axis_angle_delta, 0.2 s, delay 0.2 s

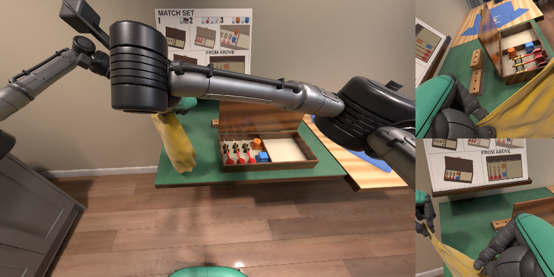R 433 108 312, 34 46 -82, 85 -52 6, 0, tips 5 47 123, 18 44 123, 6 45 63, -10 43 56, -22 42 51. L 598 208 223, -18 -22 -96, -37 92 -15, 0, tips 14 -38 125, 17 -50 125, 6 -45 63, -10 -43 56, -22 -42 51. Base. Head 0 39. Camera 127 0 511, 72 -1 -69, -1 -100 0

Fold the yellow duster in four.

right position: -2.1 4.0 -2.7; rotation: 0.51 -0.21 -0.84 11.8; thumb: 1.2 2.1 -0.8; index: 0.3 -1.7 -0.9; middle: 0.0 -0.1 0.1; ring: 0.0 0.0 0.0; little: 0.0 0.0 0.0
left position: 1.3 -0.2 2.4; rotation: 0.45 -0.71 -0.55 18.5; thumb: 0.4 -2.6 -1.0; index: 0.5 2.5 -1.2; middle: 0.0 0.0 0.1; ring: 0.0 0.0 0.0; little: 0.0 0.0 0.0
base: 0.0 0.0 0.0
